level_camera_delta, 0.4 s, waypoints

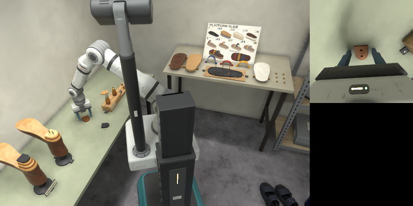R -515 1018 1061, -1 100 0, 89 1 45, 63. Base. Camera 1037, -4 66 75, 100 5 0

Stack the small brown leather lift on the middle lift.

R500505499500500500500 B499500499
